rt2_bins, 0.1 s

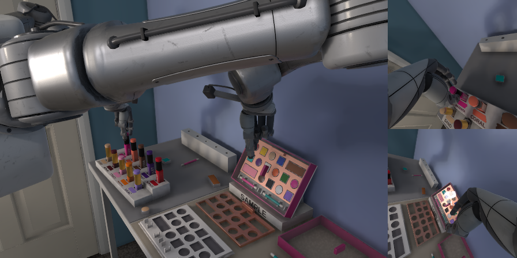R 525 -259 250, -1 0 -100, 92 39 -1, 14, tips 15 30 134, 17 72 136, 7 47 80, -11 43 71. L 538 293 119, 0 -2 -100, -74 -68 1, 25, tips 15 -30 134, 25 -71 135, 6 -71 135, -11 -44 71. Camera -79 -683 614, 64 66 -39, 71 -71 -3

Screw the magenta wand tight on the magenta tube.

0 128 128 128 128 128 128 222 128 128 128 128 128 128 128 128 128 128 128 128 128 128 128 128 127 172 194 128 128 128 128 128 128 128 128 128 128 128 128
